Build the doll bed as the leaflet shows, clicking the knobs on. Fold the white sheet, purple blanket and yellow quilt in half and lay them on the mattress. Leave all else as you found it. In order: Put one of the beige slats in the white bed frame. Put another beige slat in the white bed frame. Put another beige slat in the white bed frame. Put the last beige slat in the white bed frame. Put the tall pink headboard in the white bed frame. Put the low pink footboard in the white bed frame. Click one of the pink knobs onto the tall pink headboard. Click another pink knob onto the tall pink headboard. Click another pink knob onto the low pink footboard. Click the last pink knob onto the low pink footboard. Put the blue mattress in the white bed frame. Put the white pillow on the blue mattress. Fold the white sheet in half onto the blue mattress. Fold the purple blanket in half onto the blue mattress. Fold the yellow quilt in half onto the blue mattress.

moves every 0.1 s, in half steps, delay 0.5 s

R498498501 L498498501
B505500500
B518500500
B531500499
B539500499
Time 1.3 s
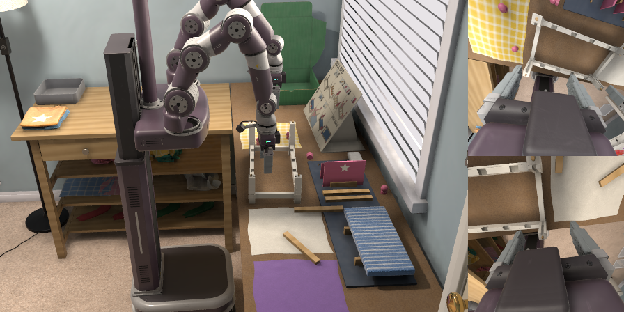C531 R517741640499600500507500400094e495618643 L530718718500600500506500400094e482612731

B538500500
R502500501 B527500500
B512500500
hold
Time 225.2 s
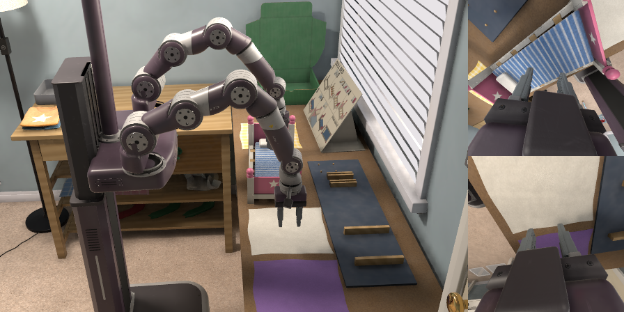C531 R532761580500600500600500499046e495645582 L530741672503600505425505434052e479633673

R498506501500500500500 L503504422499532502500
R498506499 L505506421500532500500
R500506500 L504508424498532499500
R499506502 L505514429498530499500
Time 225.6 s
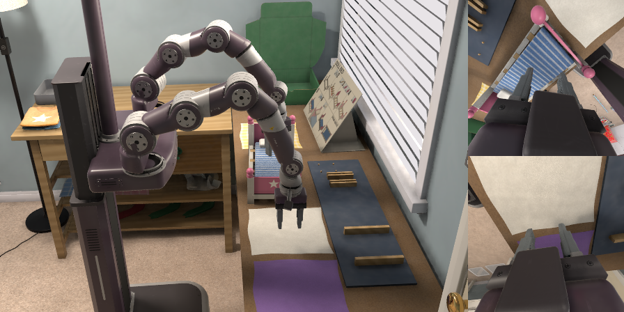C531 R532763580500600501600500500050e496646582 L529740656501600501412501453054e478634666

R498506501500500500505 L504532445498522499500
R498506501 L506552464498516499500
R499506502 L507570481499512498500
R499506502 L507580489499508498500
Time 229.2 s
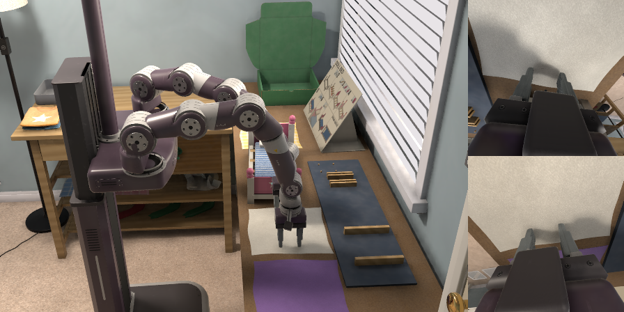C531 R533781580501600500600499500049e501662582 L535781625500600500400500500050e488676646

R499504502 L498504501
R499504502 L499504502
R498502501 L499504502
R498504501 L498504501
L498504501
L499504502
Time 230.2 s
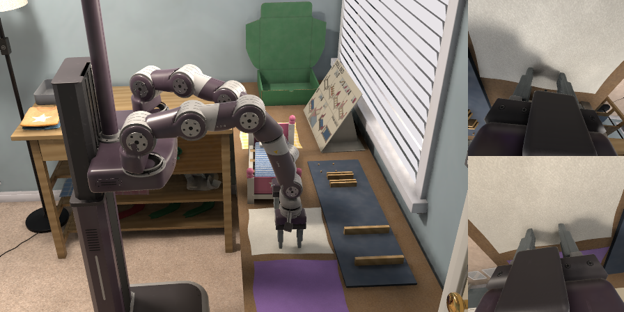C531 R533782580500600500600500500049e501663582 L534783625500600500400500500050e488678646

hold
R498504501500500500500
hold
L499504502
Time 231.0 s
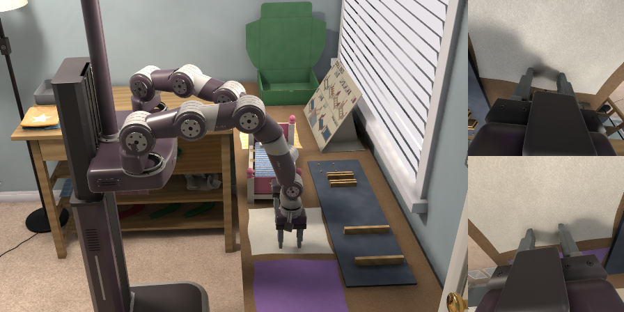C531 R533782580500600500600500500049e501664582 L535783625500600500400500500050e488678646

hold
hold
R498504501500500500500 L498504501
L498504501500500500500
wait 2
R498506501500500500494 L498506501500500500493
R498504501
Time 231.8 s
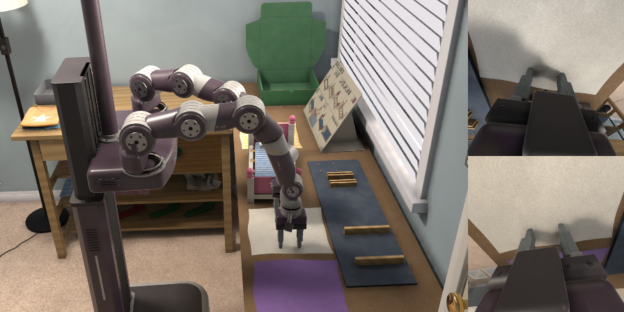C531 R533782580499600500600501500049e501664582 L535783625501600500400501500050e488678646

L498504501
hold
R498504501500500500495 L498504501500500500495
L498506501
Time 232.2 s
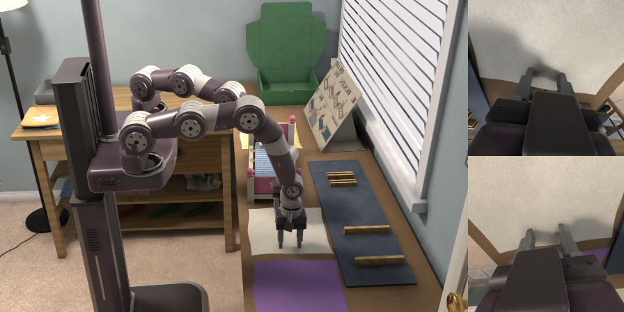C531 R533782580499600500600501500049e501664582 L535783625501600500400501500048e488678646

hold
hold
R498504501500500500494 L498504501500500500494
hold
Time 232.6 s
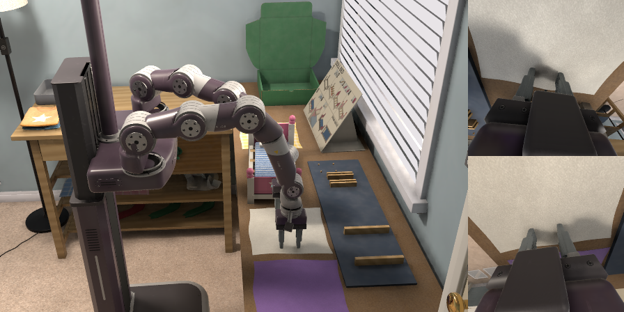C531 R533782580499600500600501500039e501664582 L535783625501600500400501500039e488679646

hold
hold
hold
hold
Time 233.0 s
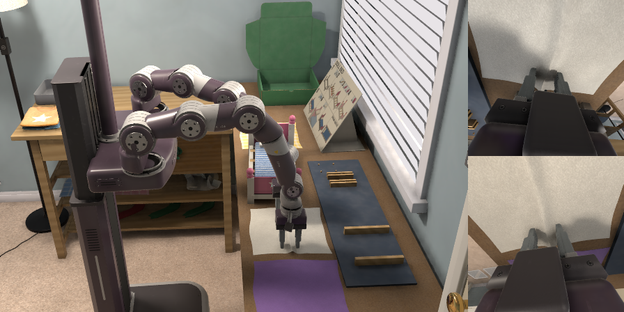C531 R533782580499600500600501500034e501664582 L535783625501600500400501500034e488679646

R498504501500500500492 L498506501500500500492
hold
L498504501
hold
R498504501500500500492 L497504503500502500493
hold
L495504503500500500500
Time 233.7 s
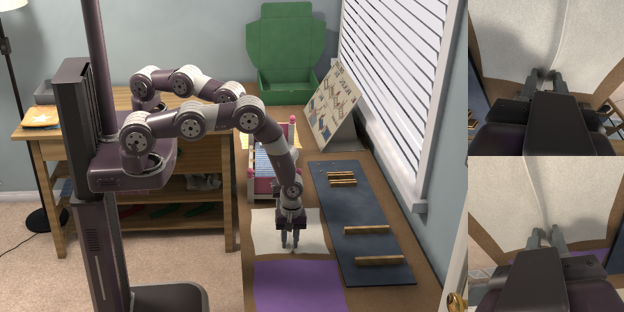C531 R533782580499600500600501500026e501664582 L535783625501600500400501500027e488679646

hold
R498504499500500500493 L498506501500500500492
hold
hold
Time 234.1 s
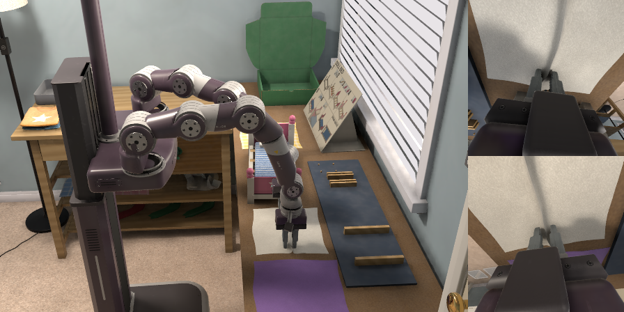C531 R533782580499600500600501500019e501664582 L535783625501600500400501500020e488679646

L498504501
R498504501500500500495 L498504501500500500495
hold
hold
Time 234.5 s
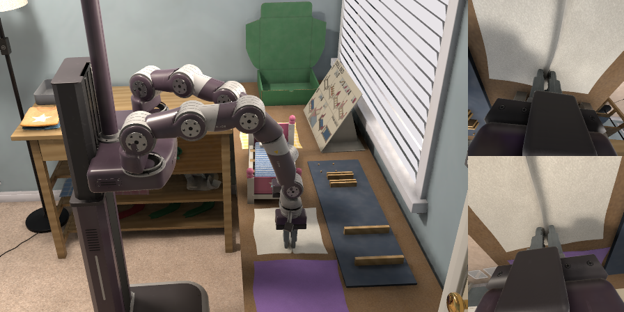C531 R533782580499600500600501499013e501664582 L535783625501600500400501500012e488678646

L497506503500500500503
R498502501500500500495 L498504501500500500495
R498504501
hold
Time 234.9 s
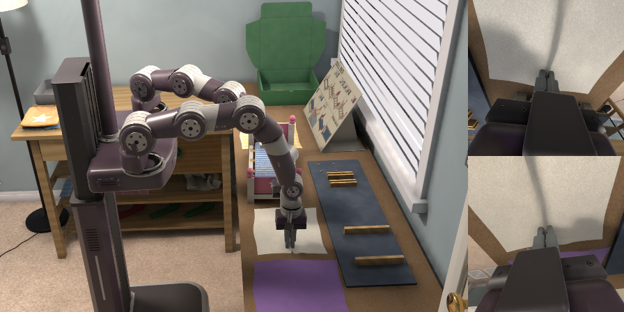C531 R533782580499600500600501499006e501664582 L535783625501600500400501500006e488679646

L495506503
hold
L495504503
hold
hold
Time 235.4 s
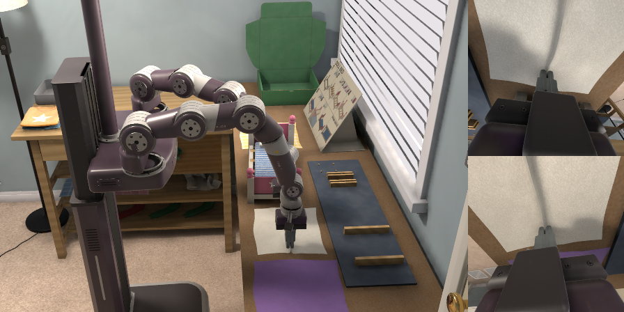C531 R533782580499600500600501499002e501664582 L535783625501600500400501500002e488679646

R498496501 L495498503
R498488501 L495490503
R498476499 L498476501
R496466501 L498464501
R498460501 L496462501
R498460501 L496460501
R499460502 L498458501
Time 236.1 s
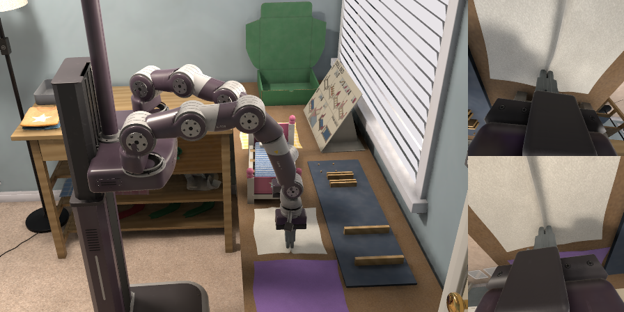C531 R533782580499600500600501499002e501663582 L535783625501600500400501500002e488678646

R499460502 L499460502
R498458501 L499460502
R498460501499500498500 L497460503501500498500
R500460500499500496500 L497460503501500496500
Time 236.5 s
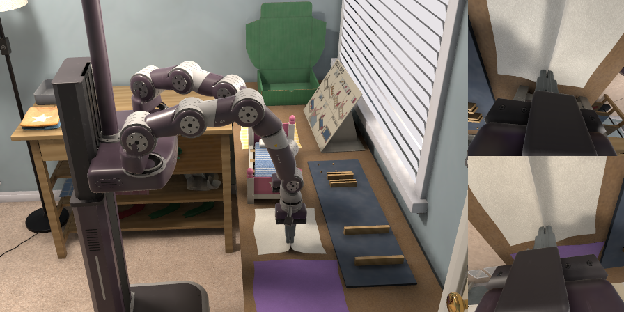C531 R533776580500600500600500499002e500658582 L535777625501600500400501500002e487672646

R498458501499500496500 L498460501499500496500
R498458501501500496500 L498460501499500496500
R498460501501500496500 L498460501501500496500
R498460499499500496500 L498458501501500496500
